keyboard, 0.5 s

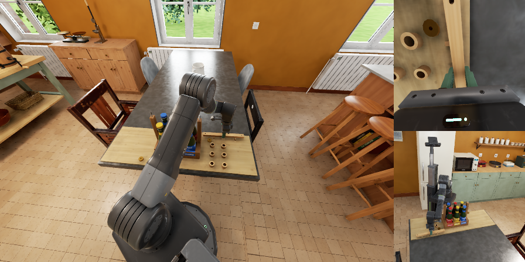R 186 710 601, -1 100 0, 8 0 100, 25. Base. Head -49 48. Camera 745, 0 74 67, 100 0 0

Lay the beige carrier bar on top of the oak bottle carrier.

> a5 r100 x12
